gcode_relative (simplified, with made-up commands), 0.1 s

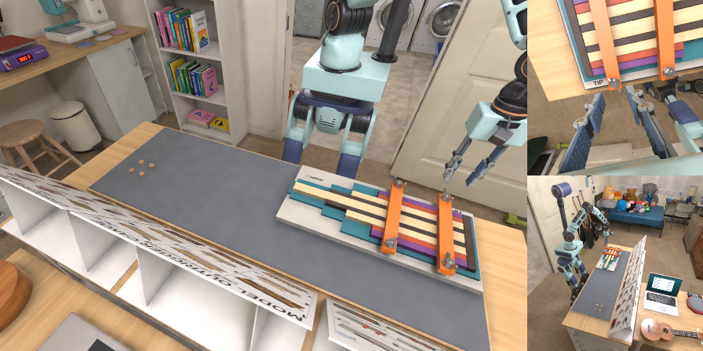R 328 400 150, 0 1 -100, 6 -100 0, 40. Base. Camera 949 151 610, -64 -31 -71, -42 91 -1

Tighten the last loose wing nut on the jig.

G91 G1 X-11.8 Y-0.3 Z18.8
